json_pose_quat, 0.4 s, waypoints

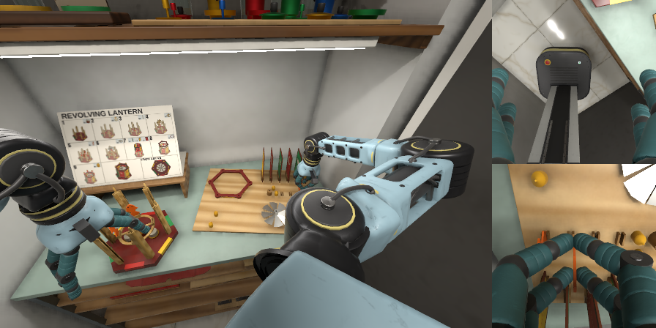R 151 -663 909, 4 -7 -100, 87 49 0, 0, tips 18 -7 130, 19 6 130, -19 8 131, -19 -7 131. L 404 -80 1114, 0 0 -100, 0 -100 0, 112, tips 19 66 131, 19 -66 131, -19 -66 131, -19 66 131. Base. Head -60 39. Camera 95 -77 1460, 39 -67 -63, -86 -50 0
{"right": {"position": [0.151, -0.663, 0.909], "rotation": [0.035, 0.502, 0.864, -0.022], "gripper": 0.000, "thumb": [0.018, -0.007, 0.130], "index": [0.019, 0.006, 0.130], "middle": [-0.019, 0.008, 0.131], "ring": [-0.019, -0.007, 0.131]}, "left": {"position": [0.404, -0.080, 1.114], "rotation": [0.001, -1.000, 0.000, 0.001], "gripper": 0.112, "thumb": [0.019, 0.066, 0.131], "index": [0.019, -0.066, 0.131], "middle": [-0.019, -0.066, 0.131], "ring": [-0.019, 0.066, 0.131]}, "base": [0.000, 0.000, 0.000], "head": [-1.044, 0.684]}

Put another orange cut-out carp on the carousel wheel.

{"right": {"position": [0.208, -0.609, 0.935], "rotation": [0.040, 0.293, 0.955, -0.009], "thumb": [0.018, -0.005, 0.129], "index": [0.019, 0.003, 0.129], "middle": [-0.019, 0.003, 0.129], "ring": [-0.019, -0.002, 0.129]}, "left": {"rotation": [0.002, -1.000, 0.000, 0.001]}, "head": [-1.041, 0.685]}
